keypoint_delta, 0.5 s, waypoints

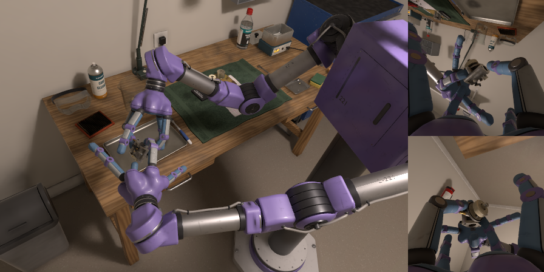R -117 722 573, -13 72 -68, 90 -20 -38, 42, tips 0 -38 177, 115 0 177, -1 24 179, -115 0 177. L -121 719 539, -21 19 96, -40 88 -26, 76, tips 0 48 179, 145 0 159, 0 -48 179, -143 0 160. Camera 993, 8 75 66, 99 -10 0

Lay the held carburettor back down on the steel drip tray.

R497504507514501499484504506t500519491i500500500m498468480r499500500 L556471424500500500501500499t500500500i502500498m500500500r497500497
